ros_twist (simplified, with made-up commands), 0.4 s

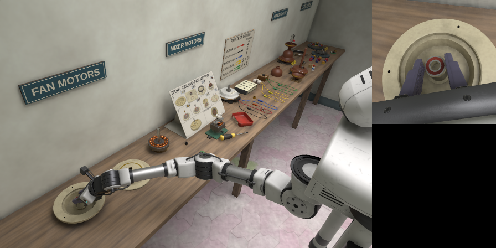R 967 351 63, 67 31 -67, 42 -91 0, 34. Base. Camera 235 627 919, 49 -66 -57, -78 -62 5

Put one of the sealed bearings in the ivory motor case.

twist: {linear: {x: -0.003, y: -0.002, z: -0.056}, angular: {x: 0.00, y: 0.00, z: 0.00}}
gripper: {position: 0.000}
cmd_vel: {linear: {x: 0.000, y: 0.000}, angular: {z: 0.000}}
